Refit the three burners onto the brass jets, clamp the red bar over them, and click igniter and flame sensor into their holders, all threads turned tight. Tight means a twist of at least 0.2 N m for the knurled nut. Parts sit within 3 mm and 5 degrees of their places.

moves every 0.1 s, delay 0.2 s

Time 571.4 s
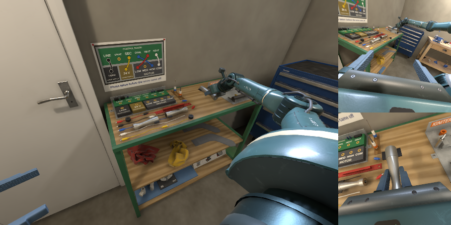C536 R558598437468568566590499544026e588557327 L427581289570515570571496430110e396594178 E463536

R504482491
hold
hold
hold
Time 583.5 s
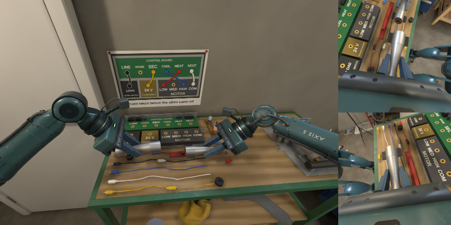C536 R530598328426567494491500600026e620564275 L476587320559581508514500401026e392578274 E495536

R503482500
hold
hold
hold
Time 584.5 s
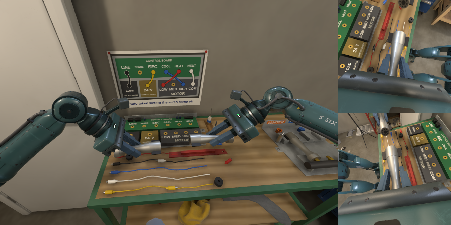C536 R532586328426567494491500600026e622559275 L477587320559581508514500401026e392578274 E495536

B501485497
B501484497
B502481497
B502479497
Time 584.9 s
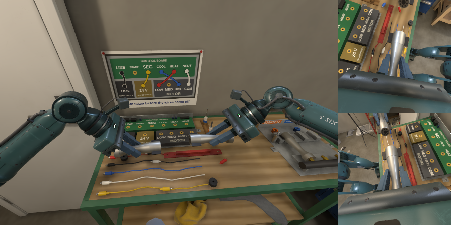C536 R533586328426567494491500600026e622559275 L476587320559581508514500401026e392578274 E495536

B502477496
B502475496
B502473495
B502471495
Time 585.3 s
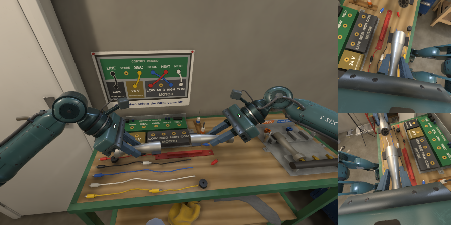C536 R532586328426567494491500600026e622559275 L476587320559581508514500401026e392578274 E495536

B502469495
B502467495
R500500500 B502466494
B503465494
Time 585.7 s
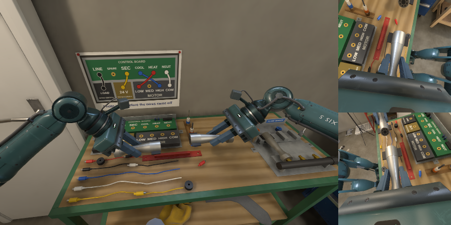C536 R533586328426567494491500600026e622559275 L476587320559581508514500401026e392578274 E495536

B503463494
B503462494
B502461493
B503460493
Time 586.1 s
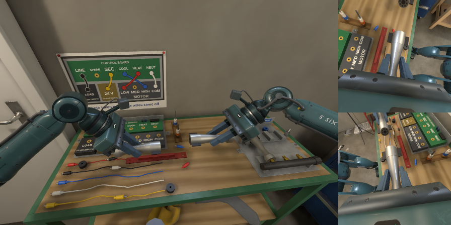C536 R533586329426567494491500600026e622559275 L477587320559581508514500401026e392578274 E495536

B503460493
B503459493
B503459493
B503458493
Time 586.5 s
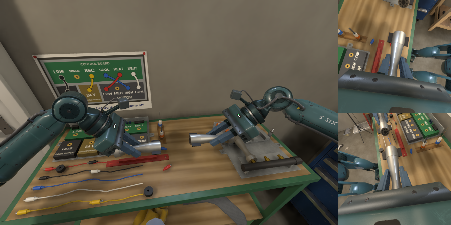C536 R532586329426567494491500600026e622559275 L476587320559581508514500401026e392578274 E495536

B503458493
B503458493
B503459493
B503459493
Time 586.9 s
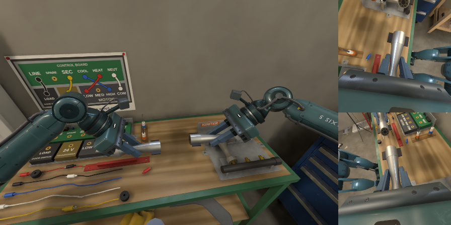C536 R532586328426567494491500600026e622559275 L476587320559581508514500401026e392578274 E495536

B503459493
B503459493
B503460493
B502462493
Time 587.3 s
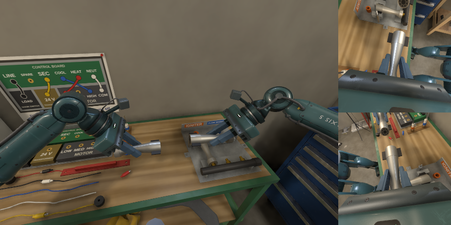C536 R533586329426567494491500600026e622559275 L477587320559581508514500401026e392578274 E495536

B502463494
B503464494
B503465494
B502466494
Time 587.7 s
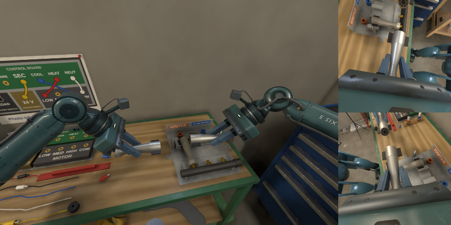C536 R532586329426567494491500600026e622559275 L476587320559581508514500401026e392578274 E495536

B502468495
B502470495
B502471495
B502473495
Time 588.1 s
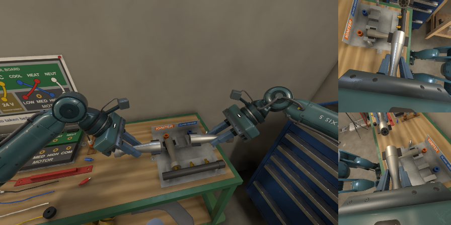C536 R532586329426567494491500600026e622559275 L476587320559581508514500401026e392578275 E495536

B502475496
B502477496
B502479497
B502482497
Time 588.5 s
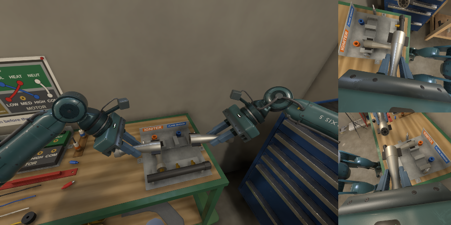C536 R532586329426567494491500600026e622559275 L476587320558581508514500401026e391578274 E495536

B501484497
B501486497
B501489498
B501491499
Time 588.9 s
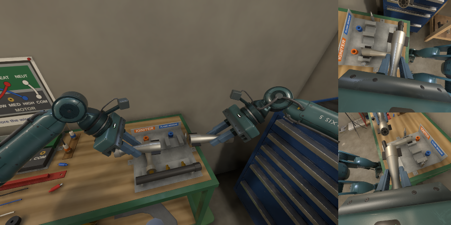C536 R532586328426567494491500600026e622559275 L476587320559581508514500401026e392578274 E495536

B500494499
B500496499
hold
hold
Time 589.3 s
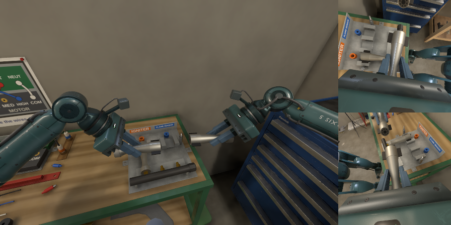C536 R532586328426567494491500600026e622559275 L476587320559581508514500401026e392578274 E495536

hold
hold
hold
E508500
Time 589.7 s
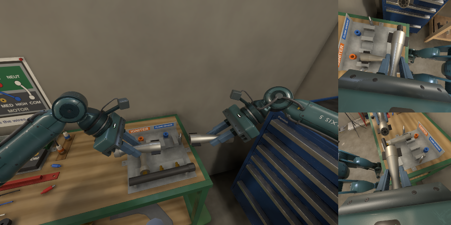C536 R532586329426567494491500600026e622559275 L476587320559581508514500401026e392578274 E495536

E530500
E556500
E570500
E560500
hold
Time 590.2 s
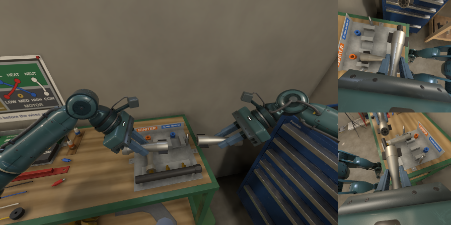C536 R542586325426567501501500600026e626559263 L485587322559581503505500400026e397578284 E500536

hold
hold
hold
hold
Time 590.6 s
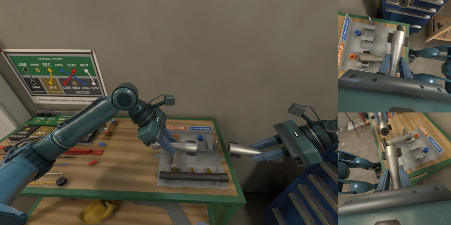C536 R561586314428567516521500598026e631559237 L505587323558581491485500401026e410578304 E512536

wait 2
L501500499500511500500
L503502499500523500500
L504503499500535500500
L504504499500543500500
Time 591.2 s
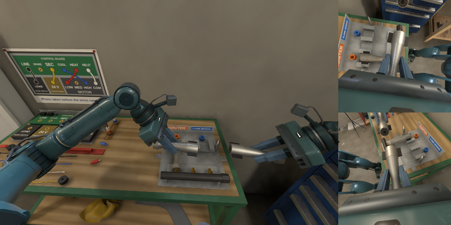C536 R561586314428567516522500598026e631559236 L505587323558581487479500402026e412578305 E512536

L503504499500548500500e536485521
L503504499500549499500e533469524
L501504501500549499500e531456524
L500504503501548499500e534451521
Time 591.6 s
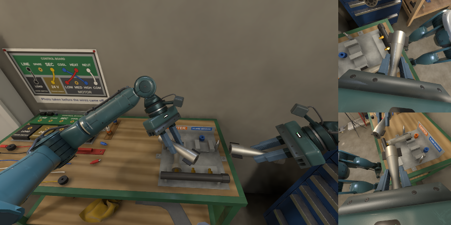C536 R561586314428567516522500598026e631559236 L507589322541581457428499431026e424575312 E512536

L500504504501548499500e542451517
L500504505501549499500e546451511
L500504507501549500500e548454504
Re500500500 L500504508501549500500e550458498
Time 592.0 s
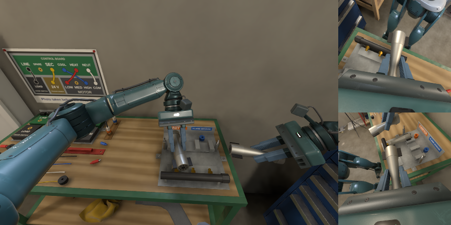C536 R561586314428567516522500598026e631559236 L507591323504580441400500494026e439556321 E512536

L501504509500549500500e548461492
L501504510500550499500e544461488
L502504511500550499500e537467486
L503504512500549500500e528480488
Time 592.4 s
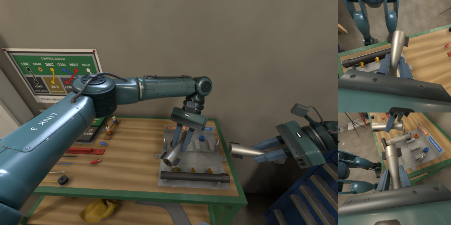C536 R561586314428567516522500598026e631559236 L508593326464581453420500561026e460538321 E512536

L504505512500549500500e518489492
L506505512500549500500e510489494
L507504513500549500500e504488496
L509504512500549500500e498488498
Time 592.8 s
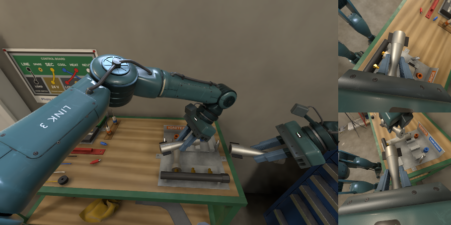C536 R561586314428567516521500598026e631559236 L509595331442581488480500598026e472528316 E512536

L510504512500549500500e493486499
L512504511500549500500e486490502
L513505510500548500500
L513506510499548500500
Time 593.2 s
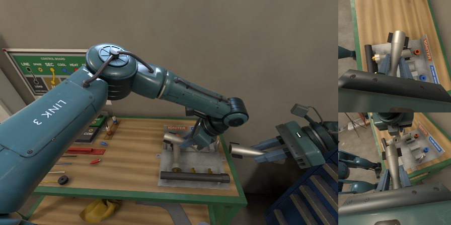C536 R561586314428567516521500598026e631559236 L512597336449581529549500587026e472523315 E512536

L513508509500548500500
L514511507500546500500e474495505
L511516504500536500500e482500504
L507517502500525500500
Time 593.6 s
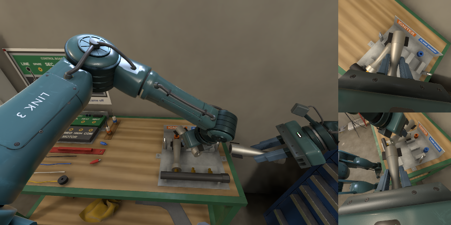C536 R561586314428567516522500598026e631559236 L518599341480581555594500534026e463520317 E512536

L503512501500513500500
L501504500
hold
hold
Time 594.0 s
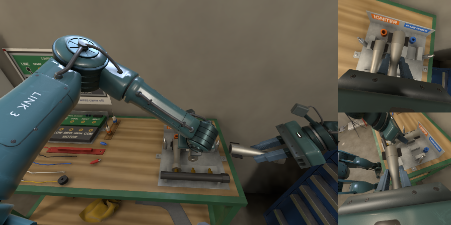C536 R561586314428567516522500598026e631559236 L521605342503581559600500495026e457521318 E512536

L502507500500500498500
L504516501500500496500
L503522501
L502522500
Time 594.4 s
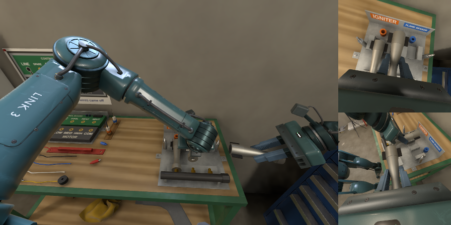C536 R561586314428567516522500598026e631559236 L522607342504581559600499495026e457522319 E512536

L501517499
L500512498
L499506495
L499502492
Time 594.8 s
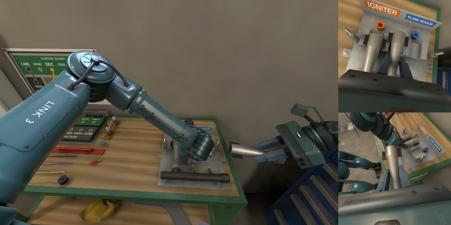C536 R561586314428567516522500598026e631559236 L523615342506581559600497495026e459528320 E512536

L500500490
L500499490
L500499493
hold
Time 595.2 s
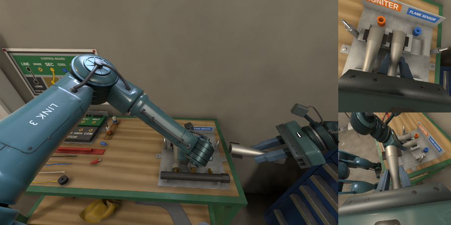C536 R561586314428567516522500598026e631559236 L523617339506581559600497495026e460529320 E512536

hold
L500500500500500500511
hold
hold
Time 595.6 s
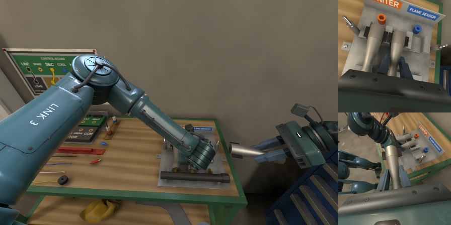C536 R561586314428567516522500598026e631559236 L522617337506581559600497495026e460529320 E512536

hold
hold
L500498500
L500486500
